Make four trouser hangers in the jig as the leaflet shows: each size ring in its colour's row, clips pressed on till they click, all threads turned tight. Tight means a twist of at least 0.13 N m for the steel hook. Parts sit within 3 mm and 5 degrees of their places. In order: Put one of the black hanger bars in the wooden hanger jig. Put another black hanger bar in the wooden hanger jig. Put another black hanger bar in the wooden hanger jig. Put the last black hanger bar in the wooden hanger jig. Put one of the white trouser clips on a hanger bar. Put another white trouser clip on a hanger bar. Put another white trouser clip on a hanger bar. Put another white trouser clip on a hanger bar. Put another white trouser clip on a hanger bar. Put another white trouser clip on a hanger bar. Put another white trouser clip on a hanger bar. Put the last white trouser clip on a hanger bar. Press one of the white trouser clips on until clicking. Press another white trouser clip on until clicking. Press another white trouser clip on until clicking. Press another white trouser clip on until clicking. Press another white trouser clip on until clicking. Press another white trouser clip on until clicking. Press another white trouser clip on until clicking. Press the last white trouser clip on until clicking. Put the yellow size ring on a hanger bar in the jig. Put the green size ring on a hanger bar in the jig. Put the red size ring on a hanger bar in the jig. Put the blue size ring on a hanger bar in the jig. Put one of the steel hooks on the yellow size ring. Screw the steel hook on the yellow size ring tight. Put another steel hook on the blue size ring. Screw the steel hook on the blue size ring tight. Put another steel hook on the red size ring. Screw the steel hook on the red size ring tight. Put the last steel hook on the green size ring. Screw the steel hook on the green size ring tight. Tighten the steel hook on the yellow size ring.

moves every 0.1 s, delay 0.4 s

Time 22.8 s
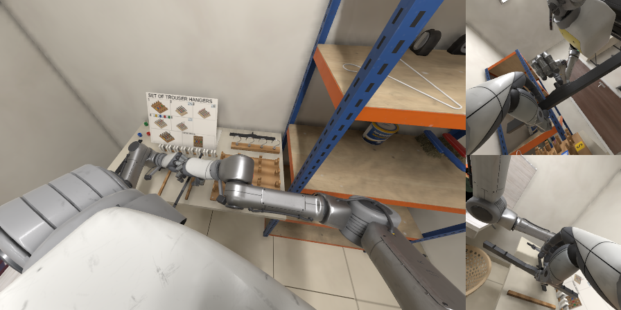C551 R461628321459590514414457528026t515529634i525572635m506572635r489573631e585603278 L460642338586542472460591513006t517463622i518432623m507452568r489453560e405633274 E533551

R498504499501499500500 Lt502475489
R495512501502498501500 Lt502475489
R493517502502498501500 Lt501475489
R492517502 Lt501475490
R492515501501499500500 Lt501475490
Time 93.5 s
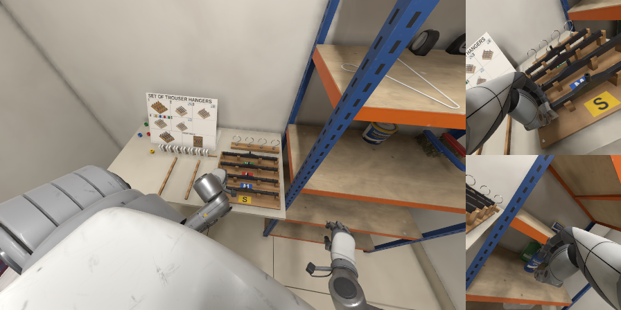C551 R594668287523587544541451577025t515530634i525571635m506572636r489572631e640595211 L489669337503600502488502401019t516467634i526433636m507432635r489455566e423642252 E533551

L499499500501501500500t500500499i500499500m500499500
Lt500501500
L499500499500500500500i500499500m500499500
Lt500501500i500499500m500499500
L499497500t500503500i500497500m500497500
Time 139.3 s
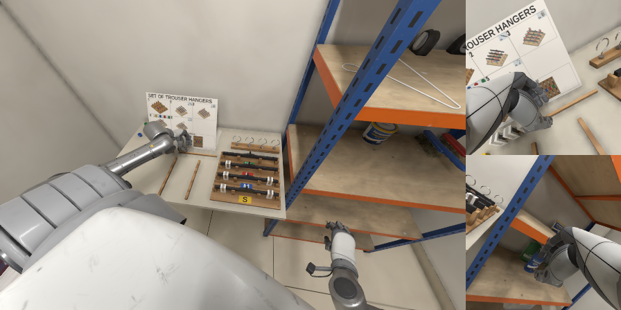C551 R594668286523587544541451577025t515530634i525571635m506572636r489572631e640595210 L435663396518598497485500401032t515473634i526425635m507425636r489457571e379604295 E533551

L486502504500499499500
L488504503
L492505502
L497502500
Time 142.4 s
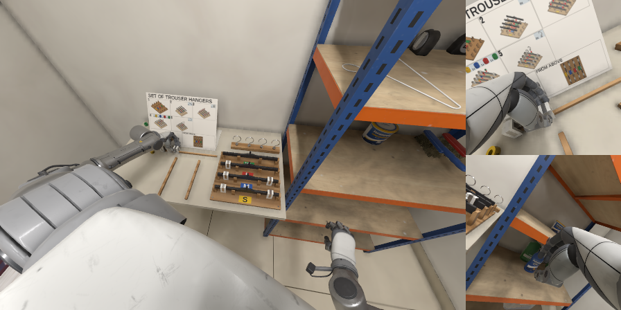C551 R594668286523587544541451577025t515530634i525571635m506572636r489572631e640595210 L417675403522598497485500401024t515469634i526429635m507430636r489457571e379601298 E533551

L501470499500499500500t504467485i497516494m499517492r500500497
L506464496t503469487m500516493r500500497
L515466494t502473489i498514495m500515493r500500497
L528476490t501478492i499512497m500512495r500499497
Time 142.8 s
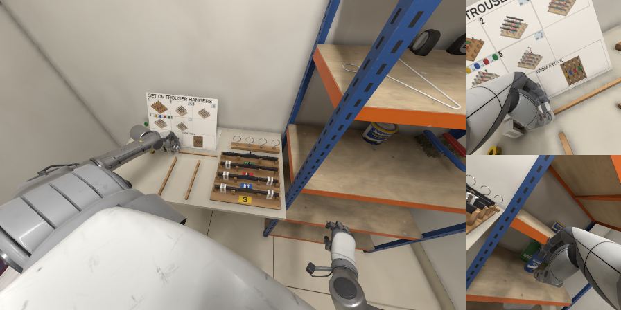C551 R594668286523587544541451577025t515530634i525571635m506572636r489572631e640595210 L417674403521598496485500401017t516465633i526432635m506433635r489457569e378600298 E533551

L540486487t501483495i499509498m499509497r500499497
L548492485t500488496i499506498m499507497r500499497
L552493484t500492498i499504499m499506498r500499497
L554494482t499494498i500503499m500504498
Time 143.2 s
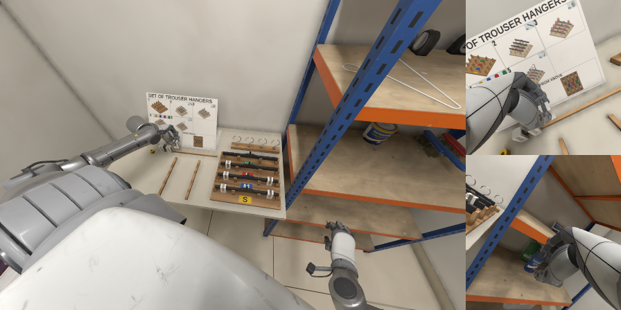C551 R594668286523587544541451577025t515530634i525571635m506572636r489572631e641595210 L421660402521598497487500401016t516465633i525432635m507433635r489457565e375595298 E533551

L554494482t499493498r500499499
L554494482t500491498i500504499m500505498r500499499
L554494482t500487496i499506498m499507497
L554494483t500484495i499507498m499508497e525519513
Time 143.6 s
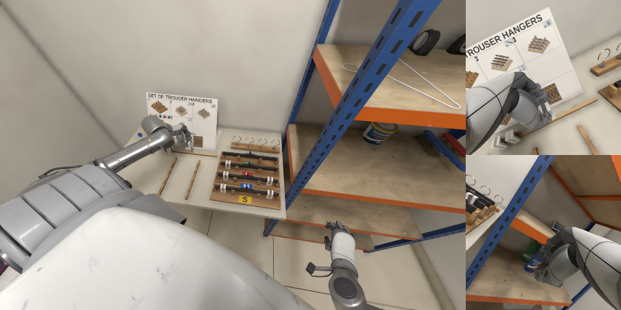C551 R594668286523587544541451577025t515530634i525571635m506572636r489572631e640595210 L442657396521598497487500401018t516466634i525432635m507433635r489455561e379602297 E533551

L554494483t500484495
L553494483t500484495i499508498m500509497
L553494482500501499500t500484495
L553494482t500484495
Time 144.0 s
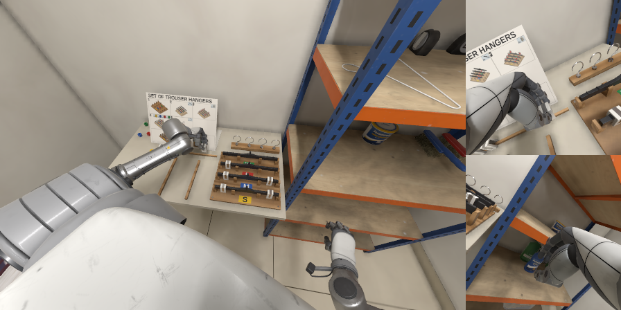C551 R594668286523587544541451577025t515530634i525571635m506572636r489572631e640595210 L465655389521598497487500401018t516466634i526432635m507433635r489454560e389613300 E533551

L553494482t500486496i499506498m500508497
L553494483499501500500t500487496i499505498m500507497
L553494483t499489497m499506498
L553495483t499490497i499504499e545512514
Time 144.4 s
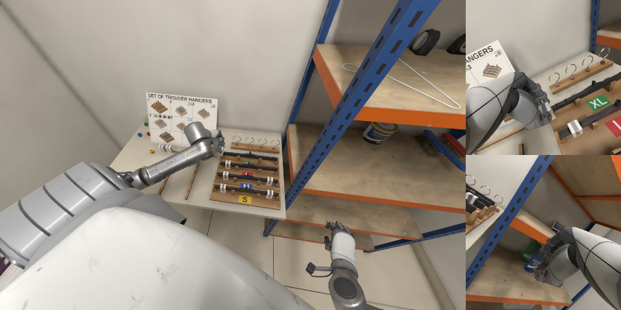C551 R594668286523587544541451577025t515530634i525571635m506572636r489572631e640595210 L488652382522598497486500401017t516466634i526432635m507433635r489454560e402621305 E533551

L553495483t499489497i499505499e546510512
L553497483t500487496m500507497e548509509
L552501483t499488496e548508505
L551508483t499489497e545507501
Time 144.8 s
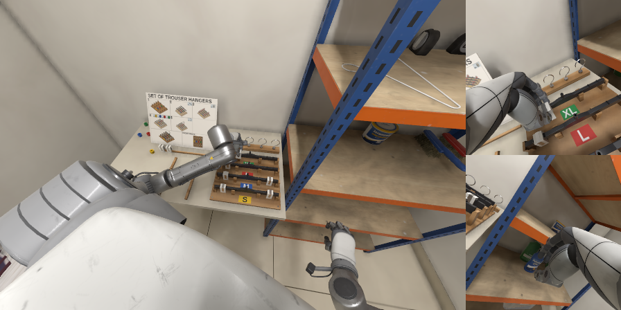C551 R594668286523587544541451577025t515530634i525571635m506572636r489572631e640595210 L511650375522598496486499401018t516466634i526432635m507433635r489454560e420629310 E533551

L547513484t499490497m500506498e540506498
L537515487t499489497
L525513491t499488497
L512506495t499489497
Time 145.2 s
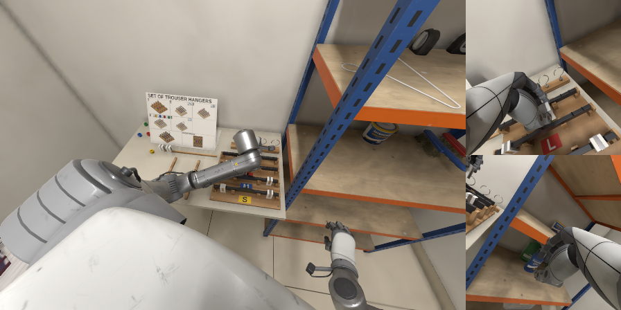C551 R594668286523587544541451577025t515530634i525571635m506572636r489572631e640595210 L534650368521598496485499401018t516466634i526432635m507433635r489454560e439633314 E533551

L502501498t499489497
Lt499490498i499504499
Lt499491498m499505498
Lt499491498i500503499
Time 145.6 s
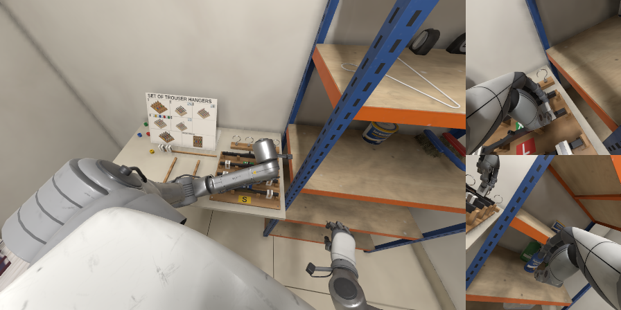C551 R594668286523587544541451577025t515530634i525571635m506572636r489572631e639595210 L548656363521598496485499401018t516466634i526432635m507433635r489454560e453635313 E533551

Lt498493498m500504499
Lt498495499i500502500m500503499r500500501
Lt498496499i500501500m500502499r500500502
L498500500t498497499r500501503
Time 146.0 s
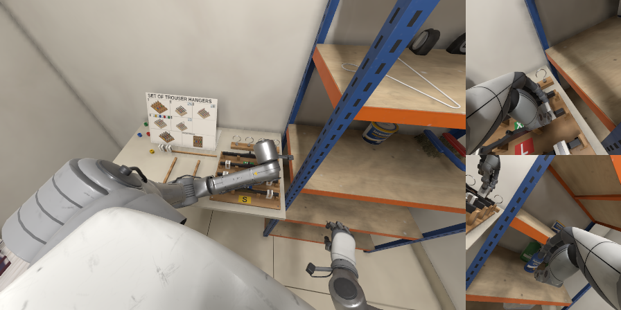C551 R594668286523587544541451577025t515530634i525571635m506572636r489572631e640595210 L548656363522598496485499401018t516467634i525432635m507433635r489454560e454635312 E533551

L497500501t499498499i500500499m500501499r500501504
Lt499498500r500501504
Lt499497499m500502500r500501503
Lt500492498i499503500m500504499
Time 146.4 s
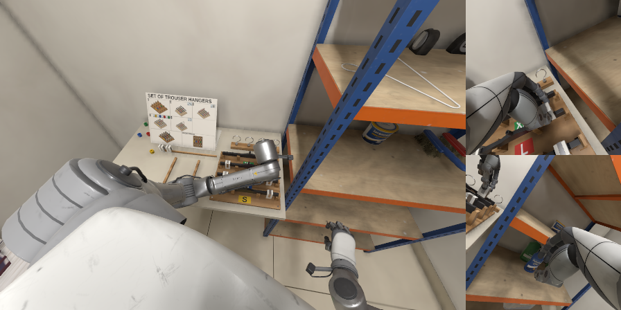C551 R594668286523587544541451577025t515530634i525571635m506572636r489572631e640595210 L548656363522598496485499401019t516467634i526432636m507432636r489454562e454635312 E533551

Lt500485496i499507499m500507498r500500499
L499500500501500499500t500483495i499508498m500509496r500499497
L499501501501501499500t500485496
L499504502501502499500t499490497i499505499m499507498r500499497
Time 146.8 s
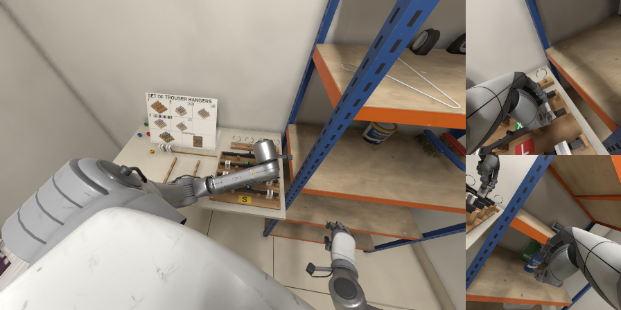C551 R594668286523587544541451577025t515530634i525571635m506572636r489572631e640595210 L548657364522598496485499401020t516467634i526431635m507432636r489456566e453635312 E533551

L499508501t499492498i499503499m499505499r500499497
L499512500t499494499m500504499
L499515499t499496499i500502500m500503499r499500500
L499515499t499496499i500501500r500501502
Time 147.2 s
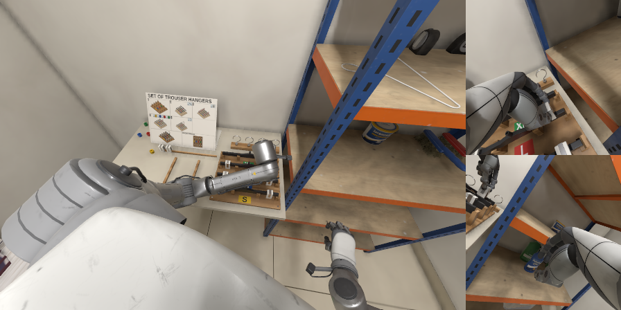C551 R594668286523587544541451577025t515530634i525571635m506572636r489572631e640595210 L548657364522597497484500401018t516466634i526433635m507433635r489455563e453635312 E533551

L498515499t499497499m500502499r500501503
L499512500t499497499r501501504
L499509500t499497499i500501500r500501504e499499501
L499505499t499497499
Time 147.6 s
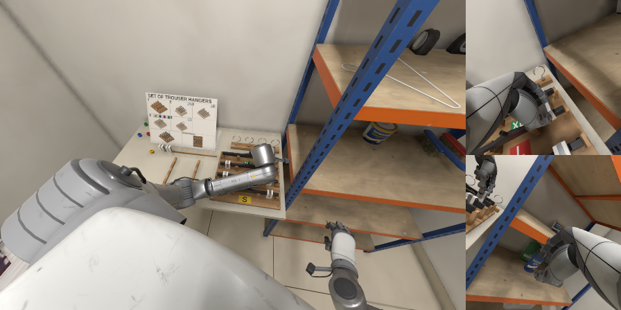C551 R594668286523587544541451577025t515530634i525571635m506572636r489572631e640595210 L548663364523597497484501401019t516467634i526432636m507433636r489454561e452636311 E533551

Lt499498500r500501502
Lr500500502
L499499500r500500502
hold
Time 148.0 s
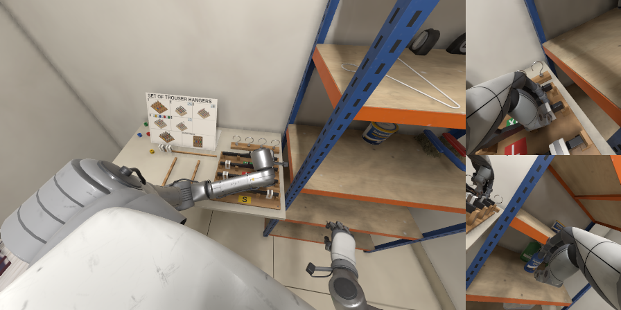C551 R594668286523587544541451577025t515530634i525571635m506572636r489572631e640595210 L548668365523597497484501401020t516468634i526432636m507433636r489456566e451637309 E533551

hold
Li500500499
Lt500499500i500500499m500501500
Lt500499500i500500501m500501500
Lt500501500i500500501m500499500
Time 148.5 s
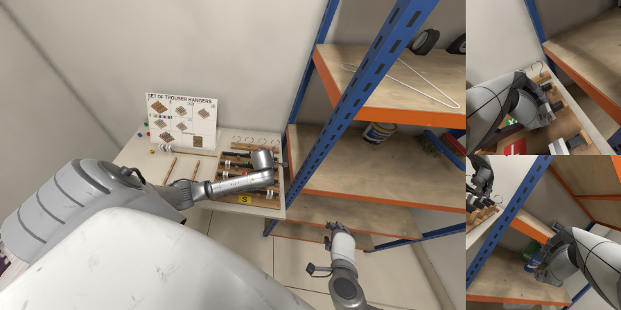C551 R594668286523587544541451577025t515530634i525571635m506572636r489572631e640595210 L548668365523597497484501401020t515468635i526432636m507433636r489456569e451637310 E533551

Li500499501
Lt500502500i500499500m500498500
Li500498500
L499493499t499504500i500495500m500495500
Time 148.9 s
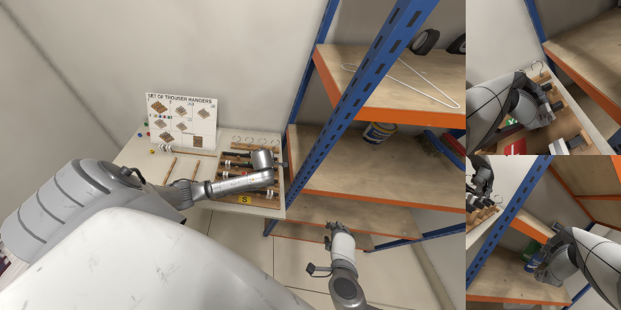C551 R594668286523587544541451577025t515530634i525571635m506572636r489572631e640595210 L548668365523597497484501401021t515469635i526431636m507432636r489456569e451637310 E533551

L498481499t499504499i500494499m500494499r500500501
L494474501i500496499r500501502
L486475504500500501500t500501500
L476479506
L466484509500499502500t500499500r500500501e476494508
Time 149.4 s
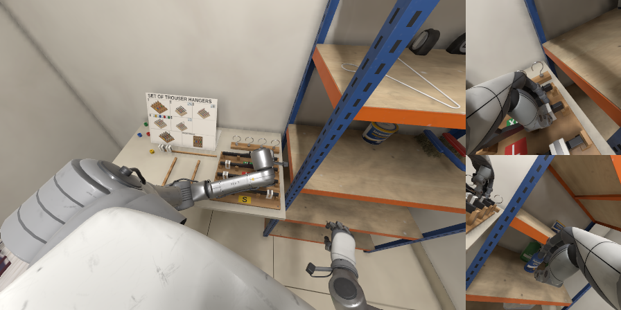C551 R594668286523587544541451577025t515530634i525571635m506572636r489572631e640595210 L548666364523597497484501401028t515472635i526428636m507428636r489456569e451636310 E533551

L458489511e469493507
L453493513500500502500e463492503
L449496514500500503500m500501500e460490500
L448498514e459489499
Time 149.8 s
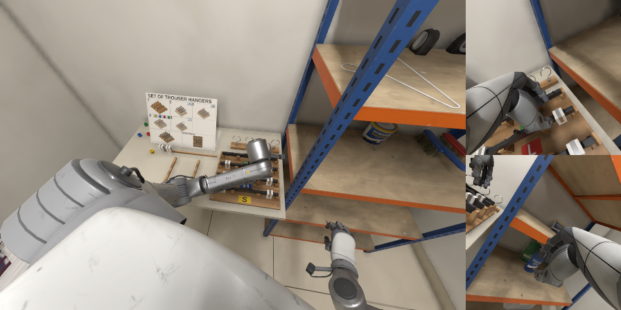C551 R594668286523587544541451577025t515530634i525571635m506572636r489572631e639595210 L541657366522598497484501401033t514474635i526425635m507425635r489457571e447635312 E533551

L448501514501500502500e458488497
L448502514501500503500
L448503514500500503500
L449504515500499503500
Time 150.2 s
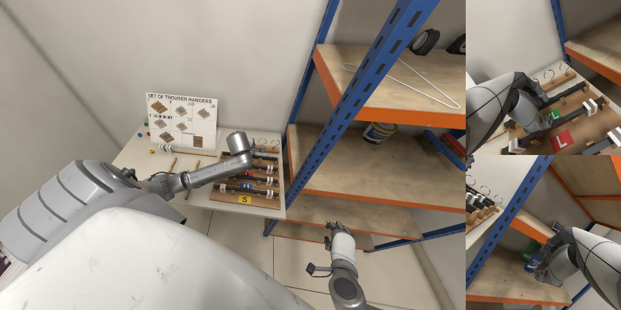C551 R594668286523587544541451577025t515530634i525571635m506572636r489572631e640595210 L521654372519598498484501401032t515473634i526425635m507425635r489457571e432632313 E533551

L449504515
L449504514501500502500e464480492
L448504514501500503500
L448505514501499503500
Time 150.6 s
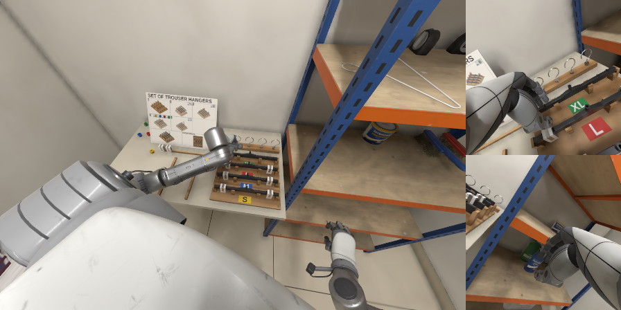C551 R594668286523587544541451577025t515530634i525571635m506572636r489572631e640595210 L498655379515599498484500401032t515473634i526425635m507426635r489457571e414626311 E533551

L448505514501499502500
L448504513501500503500
L449504513
L449504514500499503500
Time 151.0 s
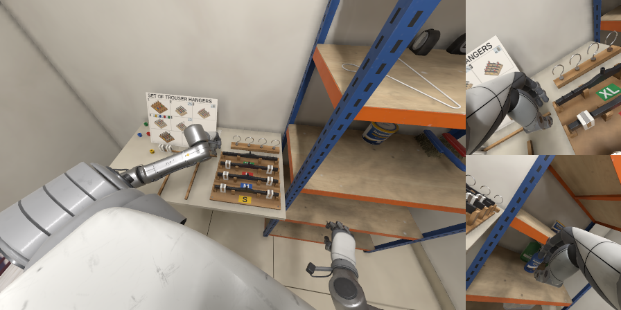C551 R594668286523587544541451577025t515530634i525571635m506572636r489572631e640595210 L477658385512599499485500401032t515473634i526425635m507426635r489457571e398618307 E533551

L449504514501499503500e480477496
L449504514501499503500
L449504514
L450504513501500502500
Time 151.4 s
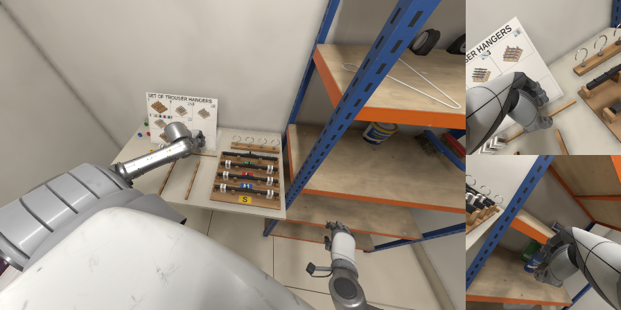C551 R594668286523587544541451577025t515530634i525571635m506572636r489572631e640595210 L454660391509600499485500401032t515473634i526425635m507426635r489457571e387609302 E533551

L451504512501500503500
L453503512501499503500
L461502511
L471501507500500502500
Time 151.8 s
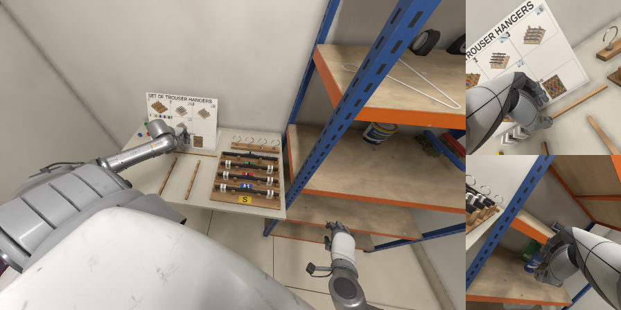C551 R594668286523587544541451577025t515530634i525571635m506572636r489572631e640595210 L432662398505600500486500401032t515473634i526425635m507426635r489457571e378600300 E533551

L480501504500500502500
L485501503
L487502502
L489504502501500501500
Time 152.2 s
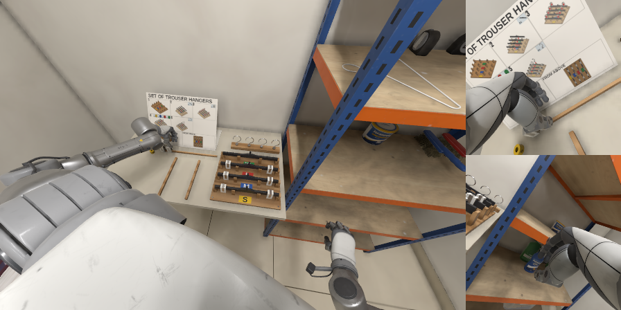C551 R594668286523587544541451577025t515530634i525571635m506572636r489572631e640595210 L414664403503600500486501401032t515473634i526425635m507426635r489457571e374593299 E533551

L491505501
hold
hold
hold
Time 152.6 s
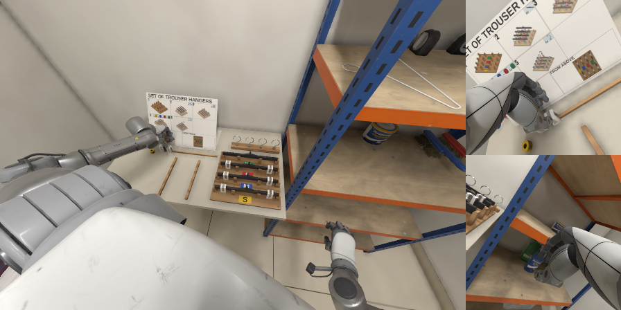C551 R594668286523587544541451577025t515530634i525571635m506572636r489572631e640595210 L407666405501600500486500401032t515473634i526425635m507426635r489457571e373590300 E533551

hold
hold
L501499498
L502498498
hold
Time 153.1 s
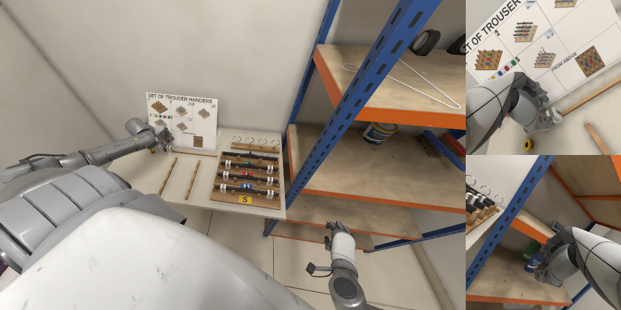C551 R594668286523587544541451577025t515530634i525571635m506572636r489572631e640595210 L405667405500600501486501401032t515473634i526425635m507426635r489457571e373590300 E533551

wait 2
L501507499
L501514499499500500500
L500517498
L500514498
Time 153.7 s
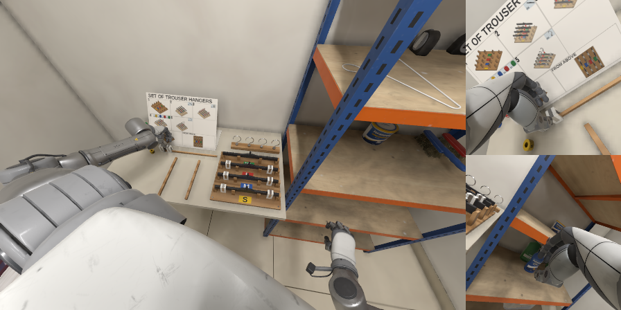C551 R594668286523587544541451577025t515530634i525571635m506572636r489572631e640595210 L406667405500600501486501401032t515473634i526425635m507426635r489457571e374591300 E533551

L500508499
L500503498
L500500498
hold
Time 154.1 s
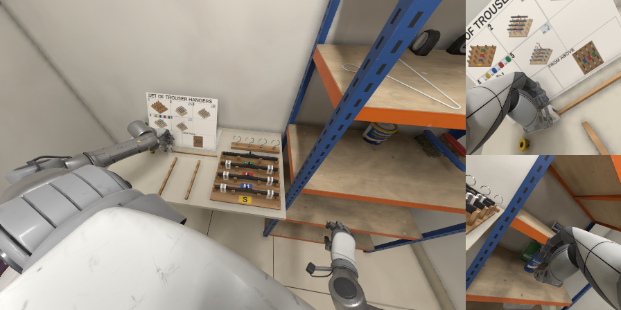C551 R594668286523587544541451577025t515530634i525571635m506572636r489572631e640595210 L406672405500600500486500401032t515473634i526425635m507426635r489457571e375594301 E533551

hold
L500499499t501496500i500503500m500503500
Lt501495500i500504500m500505500
Lt501495500i500504500
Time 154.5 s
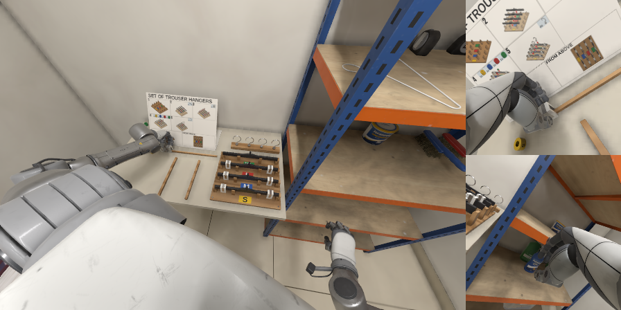C551 R594668286523587544541451577025t515530634i525571635m506572636r489572631e640595210 L406675405500600500486500401032t515473634i526425635m507426635r489457571e376595300 E533551

Lt501496500i500505500m500504500
Lt500495498i499503499m500502499r500500499
L501496499t502479493i498510497m499510496r500499497
L501484499t504465485i497516494m499517492r500500497
L501472498t505460480i497520492m499520490r500500497
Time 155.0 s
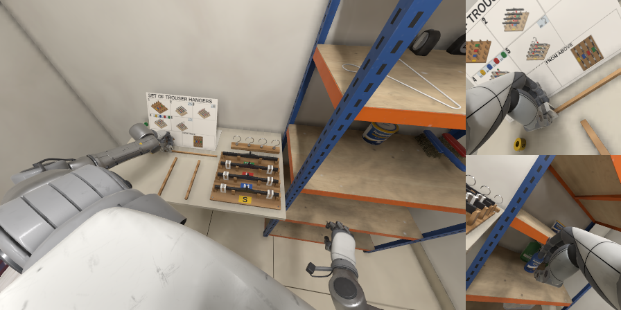C551 R594668286523587544541451577025t515530634i525571635m506572636r489572631e640595210 L406675405500600500486500401023t515469634i526429635m507430635r489457571e376595300 E533551

L506466497t505461480i497521492r500500497
L513467496t504464483i498520493m498519491r500500497
L526476494t503468486i498518494m498517493r500500497
L537487493t502474489i498514495m498514494r500499497
